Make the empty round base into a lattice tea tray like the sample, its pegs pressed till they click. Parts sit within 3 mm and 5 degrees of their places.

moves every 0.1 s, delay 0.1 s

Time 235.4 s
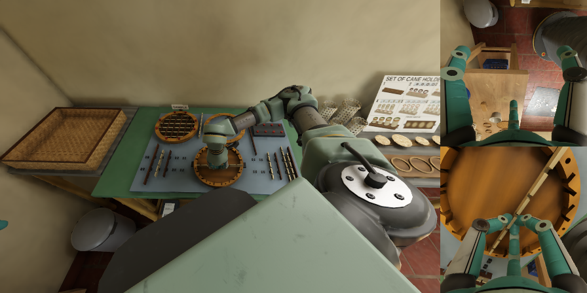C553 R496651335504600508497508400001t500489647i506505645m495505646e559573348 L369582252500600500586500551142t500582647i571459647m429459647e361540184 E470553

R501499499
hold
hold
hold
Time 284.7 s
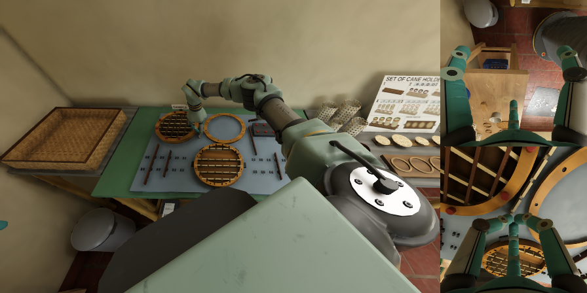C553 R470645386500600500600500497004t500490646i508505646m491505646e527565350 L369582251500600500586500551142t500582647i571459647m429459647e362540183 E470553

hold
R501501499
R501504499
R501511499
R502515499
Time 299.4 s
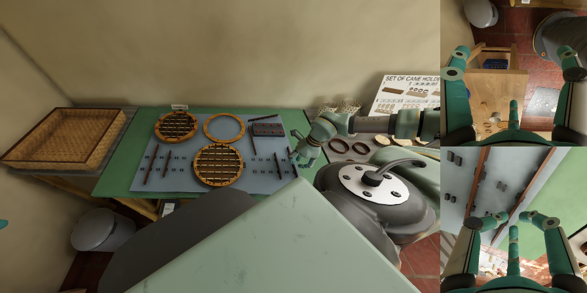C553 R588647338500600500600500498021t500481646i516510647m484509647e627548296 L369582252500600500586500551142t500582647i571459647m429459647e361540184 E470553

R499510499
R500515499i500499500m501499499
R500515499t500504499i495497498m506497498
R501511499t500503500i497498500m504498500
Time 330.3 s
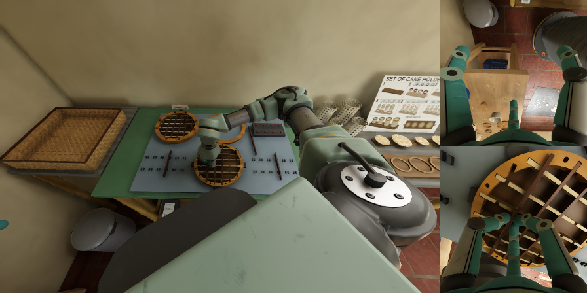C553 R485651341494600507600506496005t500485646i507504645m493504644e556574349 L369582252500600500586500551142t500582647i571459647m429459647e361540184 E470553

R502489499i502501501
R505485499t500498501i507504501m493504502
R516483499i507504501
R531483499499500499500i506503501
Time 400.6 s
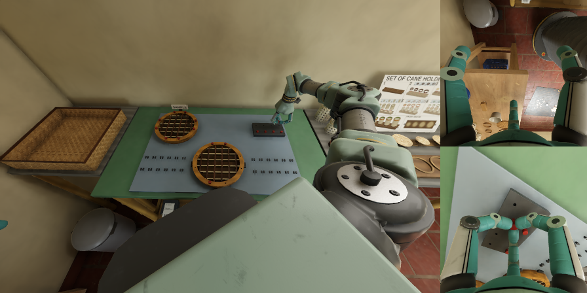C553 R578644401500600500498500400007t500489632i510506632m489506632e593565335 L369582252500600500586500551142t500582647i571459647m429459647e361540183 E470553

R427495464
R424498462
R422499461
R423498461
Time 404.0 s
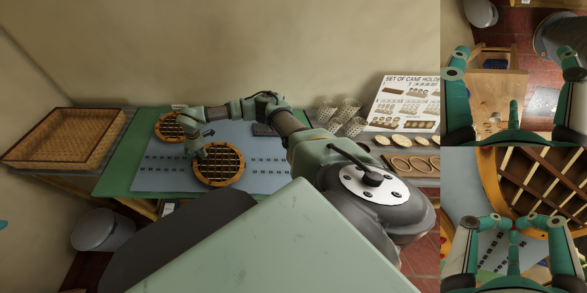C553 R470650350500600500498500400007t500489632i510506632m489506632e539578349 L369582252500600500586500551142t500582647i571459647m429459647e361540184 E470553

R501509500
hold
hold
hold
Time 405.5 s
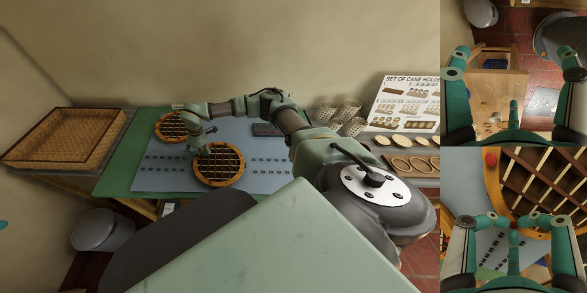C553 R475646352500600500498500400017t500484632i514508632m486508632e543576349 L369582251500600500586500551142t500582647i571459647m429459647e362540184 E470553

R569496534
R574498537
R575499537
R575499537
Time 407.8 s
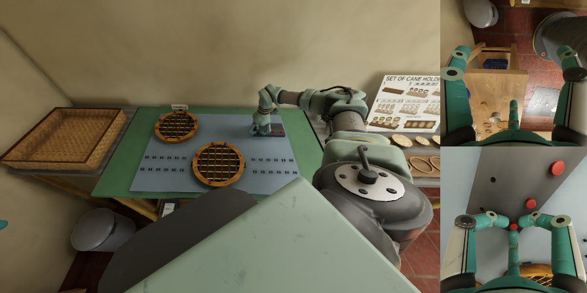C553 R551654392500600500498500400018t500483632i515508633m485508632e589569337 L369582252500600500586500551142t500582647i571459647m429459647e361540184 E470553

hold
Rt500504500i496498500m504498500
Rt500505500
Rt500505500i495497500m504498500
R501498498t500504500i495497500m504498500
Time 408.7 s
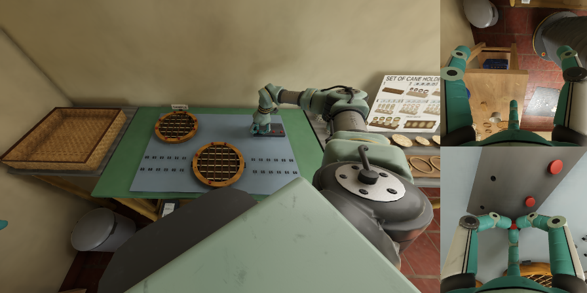C553 R551652391500600500498500400009t500487632i511506633m489506633e590568337 L369582252500600500586500551142t500582647i571459647m429459647e361540184 E470553

R467471476t500511492i485492487m514492488
R452479465t500510494i486492489m513493490
R439489455e484499510
R433495451
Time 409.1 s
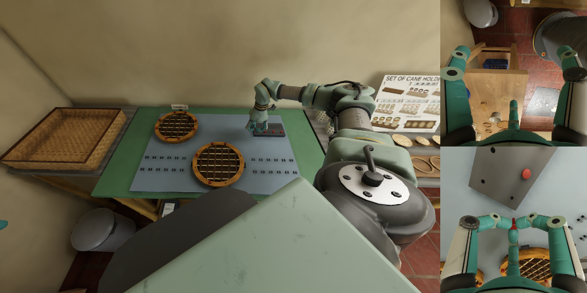C553 R542644385500600500498500400008t500488632i510506632m490505631e591565337 L369582252500600500586500551142t500582647i571459647m429459647e361540184 E470553

R431498449
R431499448
R431499448
R431499448
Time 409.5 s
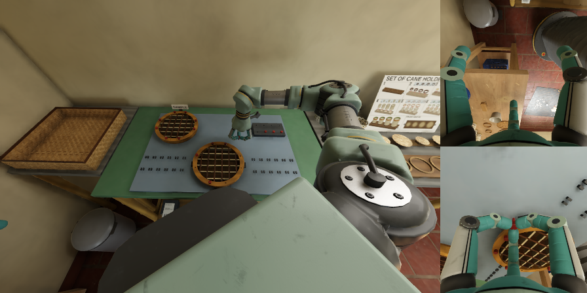C553 R519643369500600501498501400007t500488632i510506632m490506631e583567342 L369582252500600500586500551142t500582647i571459647m429459647e361540184 E470553

R430499448
R430499448
R431499448
R433499449
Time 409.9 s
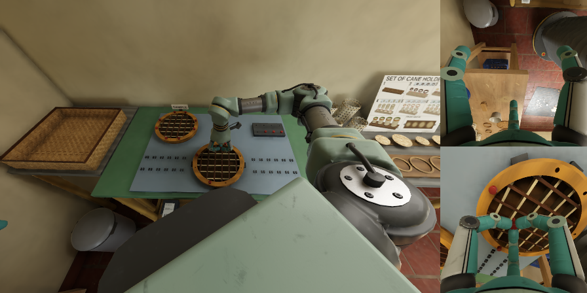C553 R493643350500600500498500400007t500488632i510506632m490506631e560573348 L369582252500600500586500551142t500582647i571459647m429459647e361540184 E470553

R439500454
R449502461
R466506474
R482508485
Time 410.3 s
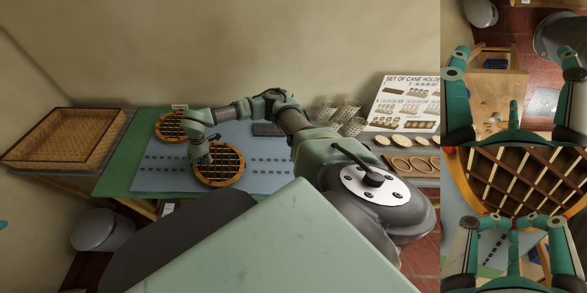C553 R475643336500600500498500400007t500488632i510506632m490506631e544576349 L369582252500600500586500551142t500582647i571459647m429459647e362540184 E470553

R494507494
hold
hold
hold
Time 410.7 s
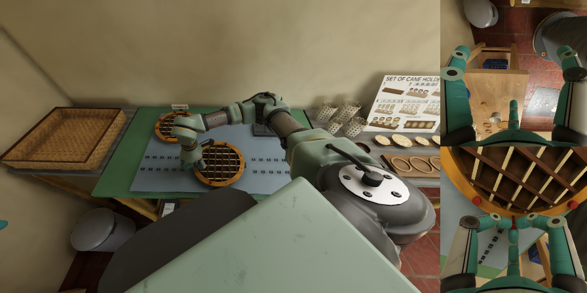C553 R470646333500600500498500400007t500488632i510506632m490506631e538579348 L369582252500600500586500551142t500582647i571459647m429459647e362540184 E470553

hold
hold
hold
hold
R502499500
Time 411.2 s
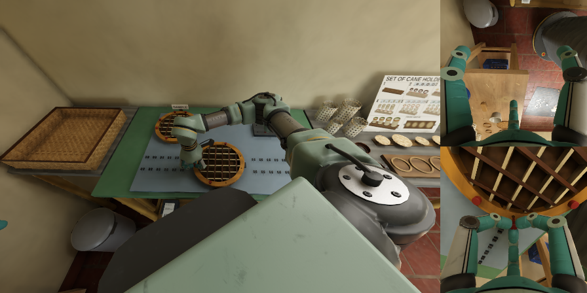C553 R470646333500600500498500400007t500488632i510506632m490506631e538579348 L369582252500600500586500551142t500582647i571459647m429459647e361540184 E470553

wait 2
R502500500
R501502500
R501504500
R501505499
R501506499
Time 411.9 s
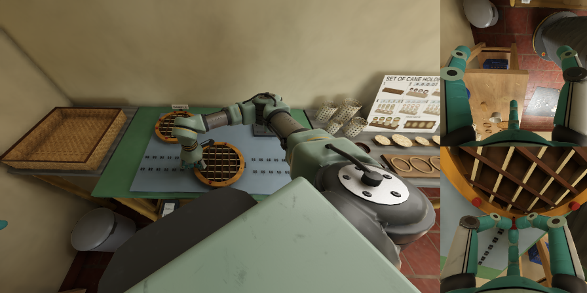C553 R470647333500600500498500400007t500488632i510506632m490506631e538579348 L369582252500600500586500551142t500582647i571459647m429459647e361540184 E470553

R501506499
R501506500
R502506500t500510493i485491488
R502508500t500512491i483490485m515492488
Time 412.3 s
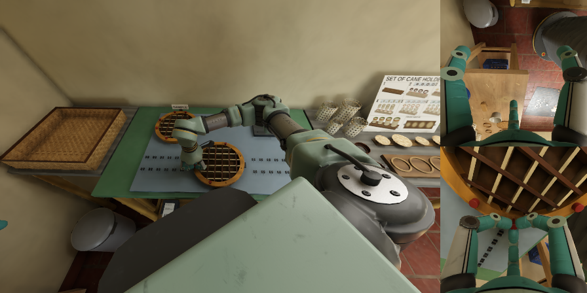C553 R469648333500600500498500400007t500488632i510506632m490506631e538581348 L369582252500600500586500551142t500582647i571459647m429459647e361540184 E470553

R502508500t500513490i482489483m517491486
R502508500t500514489i481488482m518490485
R502509500
R502509500
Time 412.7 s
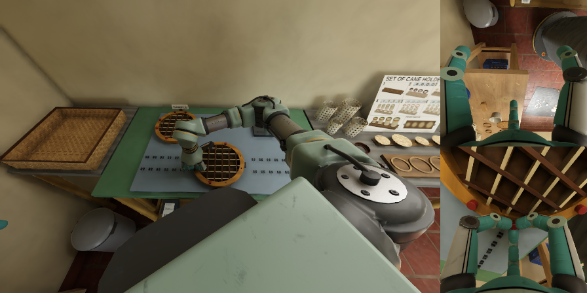C553 R469650333500600500498500400008t500488631i510506632m490506631e538582347 L369582252500600500586500551142t500582647i571459647m429459647e361540184 E470553

hold
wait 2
R502503500t500507495i489494492m510495493
R502502500t500501500i499500500m501500500
R502500500t500498500i501501500m499501500
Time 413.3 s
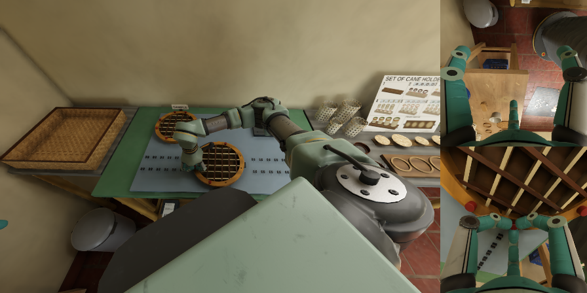C553 R469651333500600500498500400008t500488631i510506632m490506631e538582347 L369582252500600500586500551142t500582647i571459647m429459647e361540184 E470553

R502498500t500497500i502501500m498501500
R502493499t500496500i503502501m497501500
R504488501
R513481506i502501500
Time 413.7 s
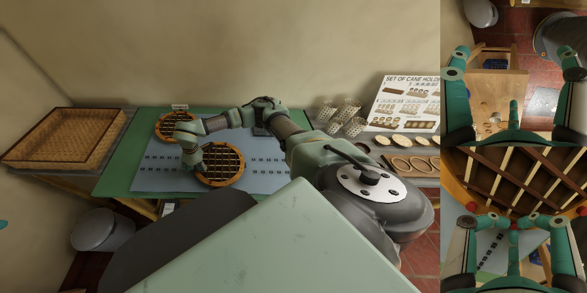C553 R470650333500600500498500400014t500485631i513508632m487507632e538582347 L369582252500600500586500551142t500582647i571459647m429459647e361540184 E470553

R525478514m499501500
R543482526t500499501i501500500m499501501
R558490536
R568496542t500499501i501500501
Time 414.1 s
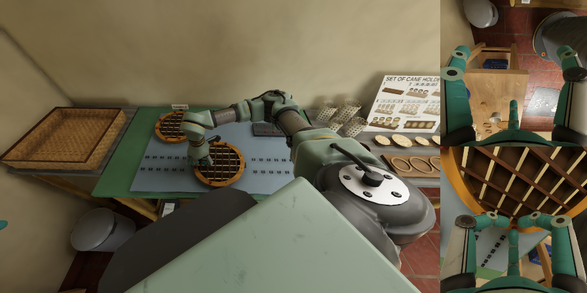C553 R479644338500600500498500400017t500484632i514508632m486508632e546577349 L369582252500600500586500551142t500582647i571459647m429459647e362540184 E470553

R573498544
R574499544
R574499545
R574499545
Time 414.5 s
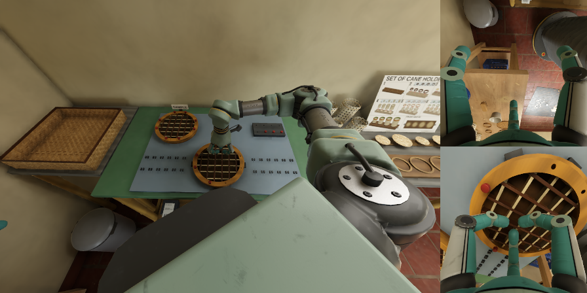C553 R502644353500600500498500400018t500483632i515508633m486508633e568572346 L369582251500600500586500551142t500582647i571459647m429459647e361540183 E470553

R574498546
R574498546
R574499545e534484484
R573499545
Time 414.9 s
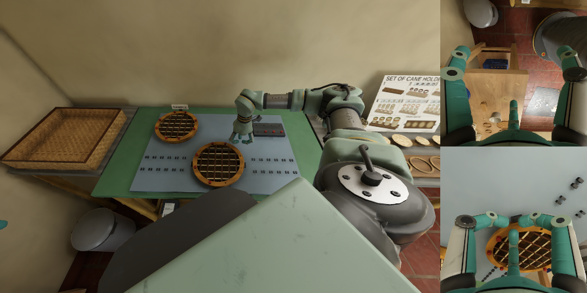C553 R526644369500600500498500400018t500483633i515508633m486508633e587567340 L369582252500600500586500551142t500582647i571459647m429459647e361540184 E470553

R573499545
R571502543
R566507540
R552516531
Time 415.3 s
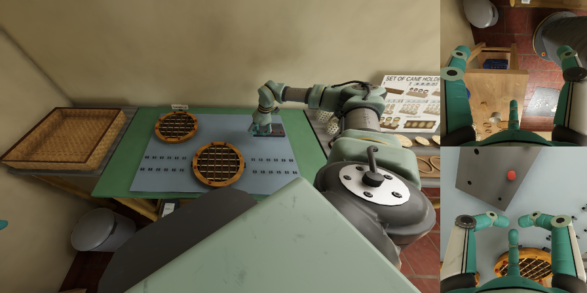C553 R550645384499600500498500400018t500483633i515508633m486508633e595563335 L369582252500600500586500551142t500582647i571459647m429459647e361540184 E470553

R536523521
R519522511
R508516504
R502508501
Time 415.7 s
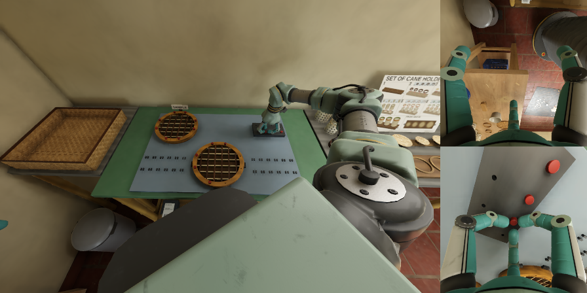C553 R562652391499600500498500400018t500483633i515508633m486508633e595566334 L369582252500600500586500551142t500582647i571459647m429459647e361540183 E470553

hold
hold
hold
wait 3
R499498498
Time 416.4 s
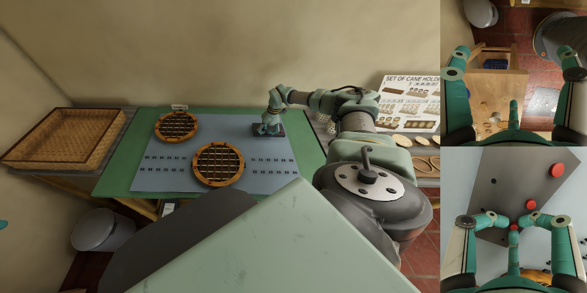C553 R562654392500600500498500400018t500483633i515508633m486508633e595567334 L369582252500600500586500551142t500582647i571459647m429459647e361540184 E470553

hold
hold
hold
Rt500504500i496498500m504498500
R500499498t500505500
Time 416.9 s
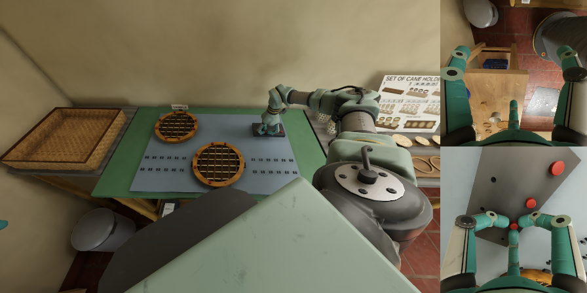C553 R562654391500600500498500400018t500483633i515508633m486508633e595567334 L369582252500600500586500551142t500582647i571459647m429459647e361540184 E470553

Rt500505500i495497500m504498500
R500498498t500504500i495497500m504497500
R500494499t500502498i496498497m504498497
R499488498t500508494i489494490m512493490
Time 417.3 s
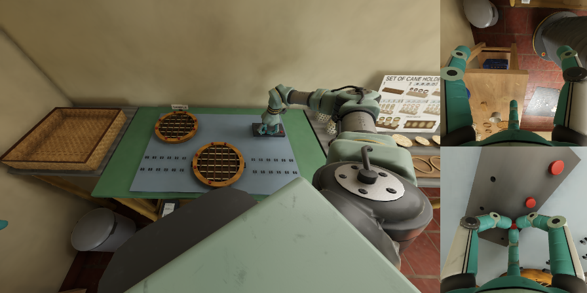C553 R562653391500600500498500400009t500488633i511506634m489506634e595567334 L369582252500600500586500551142t500582647i571459647m429459647e361540184 E470553

R496478493t500513489i482490483m518490483
R490469485t500514489i481489482m519489482
R478471469m519490483
R467478454i481489483
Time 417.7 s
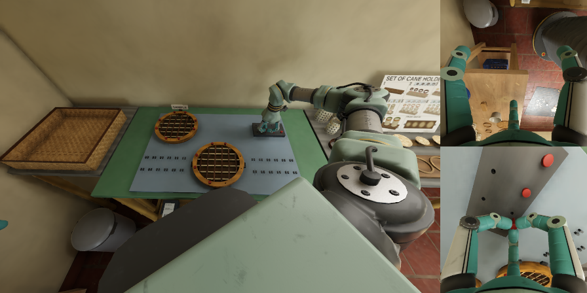C553 R560647388500600500498500400007t500488632i510506632m490506632e597564333 L369582252500600500586500551142t500582647i571459647m429459647e361540183 E470553

R458489441
R452494436
R450498433
R449499432
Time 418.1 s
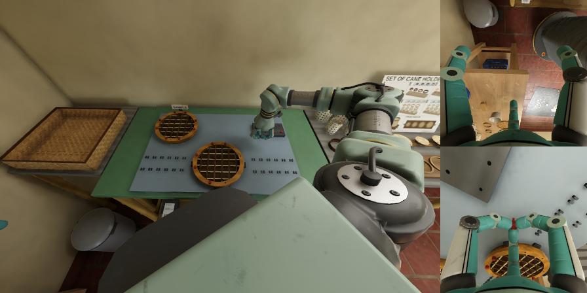C553 R546643370500600501498501400007t500488632i510506632m490506632e601562331 L369582252500600500586500551142t500582647i571459647m429459647e361540184 E470553

R450499431
R450499431e476510516
R450499431e468514520
R450499432
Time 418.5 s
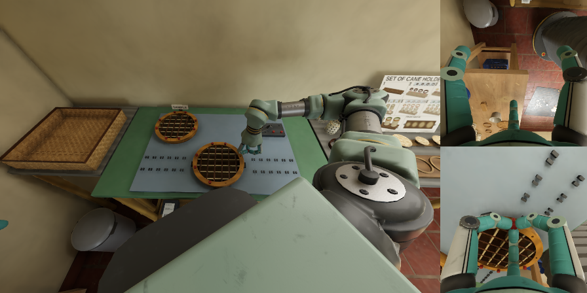C553 R529643347500600501498501400007t500488632i510506632m490506632e597565333 L369582252500600500586500551142t500582647i571459647m429459647e361540184 E470553

R450499432
R452499434
R457501441
R465503450
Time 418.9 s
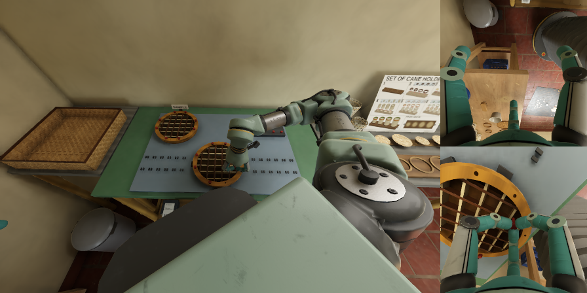C553 R512643325500600501498501400007t500488632i510506632m490506632e582572341 L369582252500600500586500551142t500582647i571459647m429459647e361540184 E470553

R477506466
R487508480
hold
R499503497
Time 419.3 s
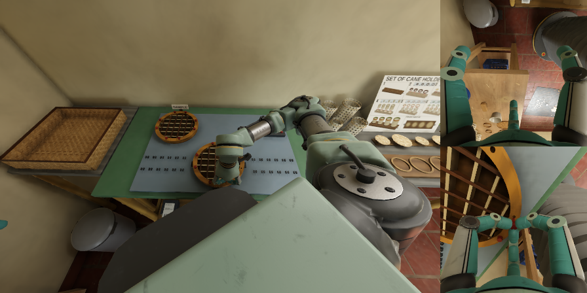C553 R504645314500600500498500400007t500488632i510506632m490506632e568580344 L369582252500600500586500551142t500582647i571459647m429459647e361540184 E470553

hold
R501500500
hold
hold
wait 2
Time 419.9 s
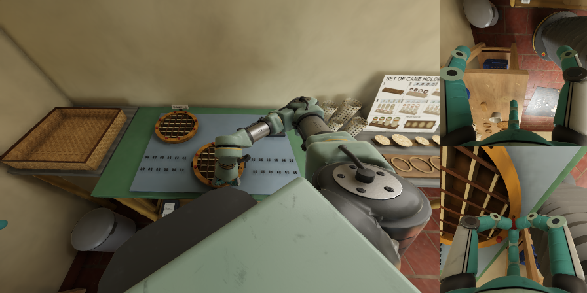C553 R504646314500600500498500400007t500488632i510506632m490506632e567581344 L369582252500600500586500551142t500582647i571459647m429459647e361540184 E470553

R502499500
hold
R502499500
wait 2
R501500499
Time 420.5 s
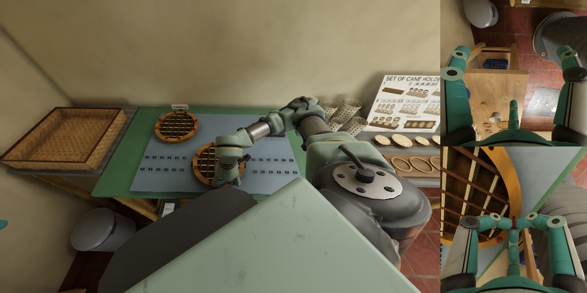C553 R504646314500600500498500400007t500488632i510506632m490506632e567580344 L369582252500600500586500551142t500582647i571459647m429459647e361540184 E470553

R501502499
R501504499
R501505499
R501506499
R501506500
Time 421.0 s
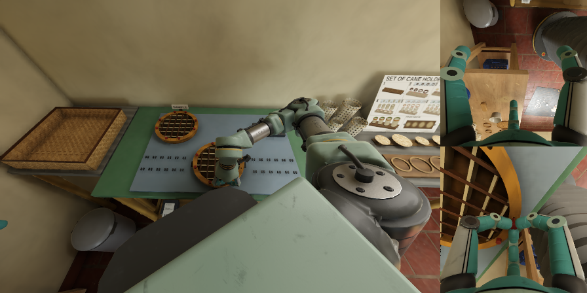C553 R504647314500600500498500400007t500488632i510506632m490506632e567581344 L369582252500600500586500551142t500582647i571459647m429459647e361540184 E470553

R501506500
R502506500
R502507500
R502508500
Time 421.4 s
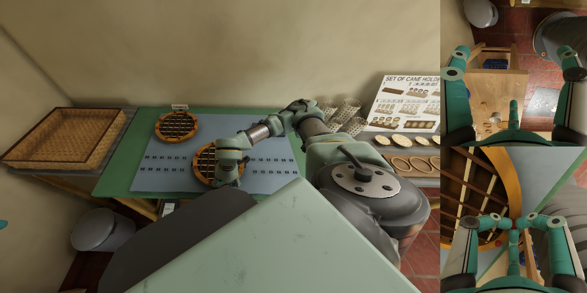C553 R504649314500600500498500400007t500489632i510506632m490506632e568582344 L369582252500600500586500551142t500582647i571459647m429459647e361540184 E470553

R502508500
R502509500
R502509500
hold
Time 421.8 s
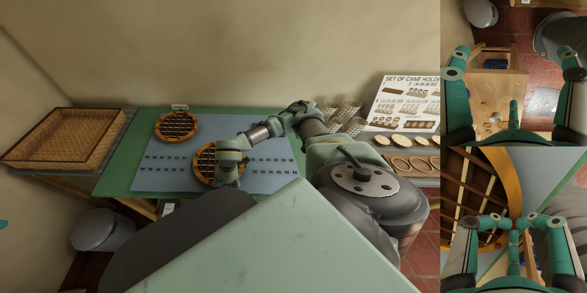C553 R504650314500600500498500400007t500489631i510506632m490506632e568583343 L369582252500600500586500551142t500582647i571459647m429459647e361540184 E470553

hold
R502503500t500510493i485491488m514492489
R502502500t500504498i494497497m506497497
R502501500t500499500i501500500m500501500
R502499500t500498500i502501500m498501500
R502494500t500496500i503502500m497502500
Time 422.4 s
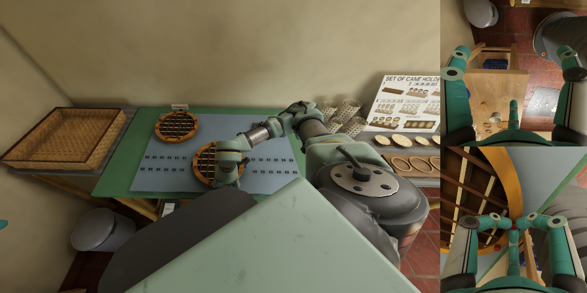C553 R504651314500600500498500400009t500488632i511506632m489506632e568584343 L369582252500600500586500551142t500582647i571459647m429459647e361540184 E470553

R503489501i503502500
R509482508i502501500m498501500
R518478517t500499500
R531482533t500499501i501501501
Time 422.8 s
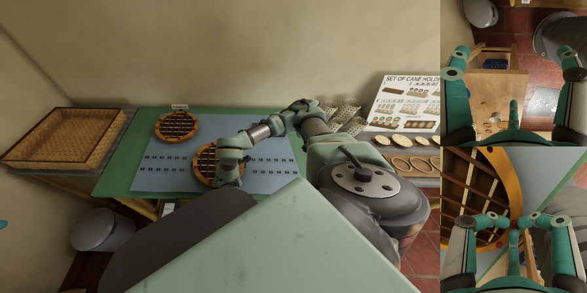C553 R506648315500600500498500400016t500484632i514508632m486508632e569582343 L369582252500600500586500551142t500582647i571459647m429459647e361540184 E470553

R542489546m499501501
R551496555t500499501e560468479
R555498559
R556499561
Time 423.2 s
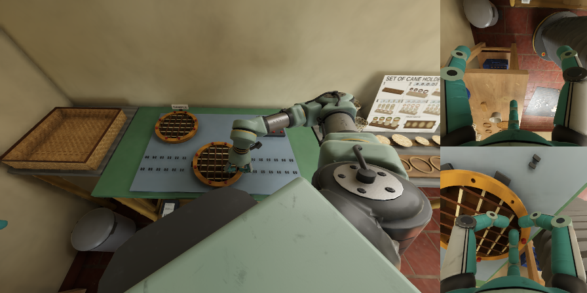C553 R519644330500600500498500400018t500483633i514509632m486509633e585573339 L369582252500600500586500551142t500582647i571459647m429459647e361540184 E470553

R557499561
R556499561
R556498561
R556498561
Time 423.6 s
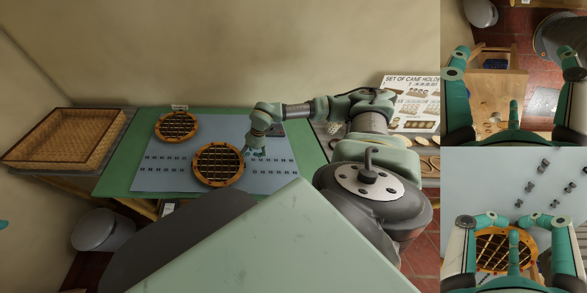C553 R538645351500600500498500400018t500483633i515509633m485509633e600564331 L369582252500600500586500551142t500582647i571459647m429459647e361540184 E470553

R556498561
R556499560
R556499560
R553503557
